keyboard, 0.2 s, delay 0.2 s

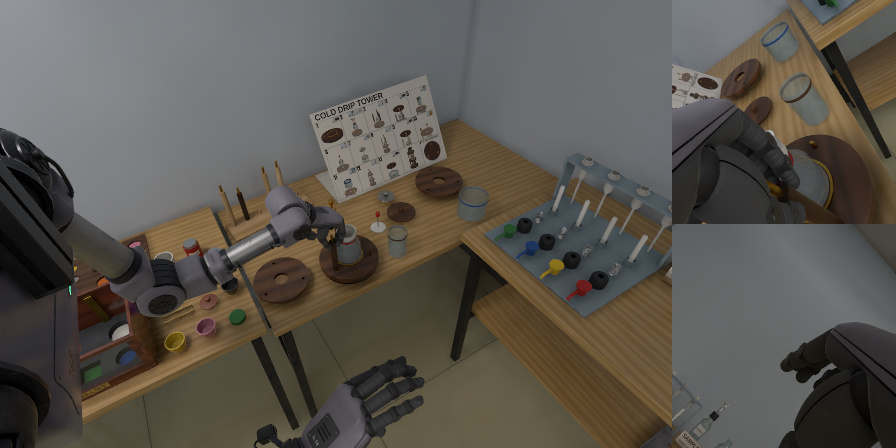R 23 586 240, 80 49 34, 35 -84 41, 96, tips 15 -12 123, 26 105 124, 5 106 125, -16 106 122, -40 102 103. L -84 782 747, 0 100 1, -79 1 -61, 10, tips 15 -34 124, 21 -59 125, 5 -60 125, -12 -43 56, -28 -40 51. Base. Camera 925, -7 69 72, 100 10 0

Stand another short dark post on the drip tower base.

L> z4 thumb 0 4 1 index 0 -3 1 middle 0 -3 1
